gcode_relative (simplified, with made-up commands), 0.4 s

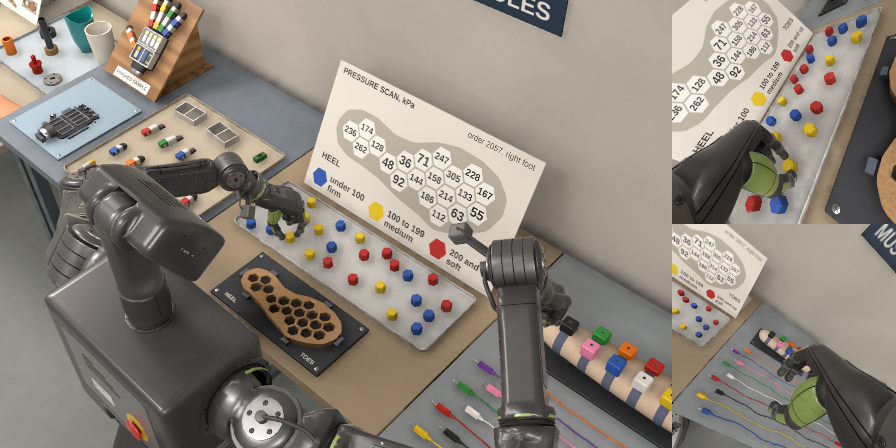R 424 -331 360, -18 3 -98, 98 -2 -18, 38, tips 15 21 124, 24 73 125, 6 73 125, -10 40 66, -21 39 59. L 526 313 28, 0 0 -100, -83 55 0, 9, tips 15 -30 125, 15 -65 126, 6 -44 74, -10 -40 66, -21 -39 60. Base. Camera -285 -708 1373, 48 51 -71, 70 -71 -4

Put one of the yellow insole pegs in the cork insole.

T1 G91 G1 X0.0 Y0.0 Z0.0 A0.0 B0.0 C0.0 S37.6
T2 G91 G1 X0.0 Y-0.2 Z4.2 A0.0 B0.0 C0.0 S0.0
T2 M100 (thumb) 1.1 -6.8 -1.8
T2 M100 (index) 0.8 6.3 -1.7
T2 M100 (middle) 0.1 0.0 -3.1
T2 M100 (ring) 0.9 0.1 -3.1
T2 M100 (little) 0.4 0.0 -2.7
